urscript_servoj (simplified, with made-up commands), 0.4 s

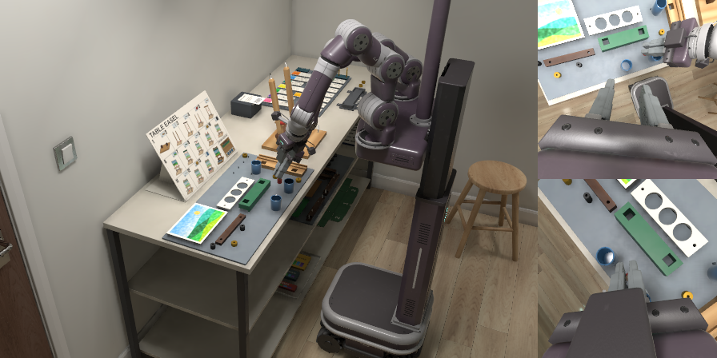R joints -46 52 24 87 -24 -19 12, 403 213 920, 29 50 -81, 86 -51 0, 8. L joints 47 -3 40 115 -131 -35 -117, 324 333 1086, 35 -26 -90, -47 -88 8, 40. Torso joints 825. Base. Camera -308 1879 2112, 34 -76 -56, -91 -41 0
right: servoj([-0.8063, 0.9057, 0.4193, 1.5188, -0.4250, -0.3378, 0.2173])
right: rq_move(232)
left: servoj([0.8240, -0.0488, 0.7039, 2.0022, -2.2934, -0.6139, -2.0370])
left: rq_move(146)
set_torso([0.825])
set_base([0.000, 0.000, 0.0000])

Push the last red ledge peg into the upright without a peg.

right: servoj([-0.8065, 0.8641, 0.4046, 1.5526, -0.4588, -0.3158, 0.2522])
right: rq_move(255)
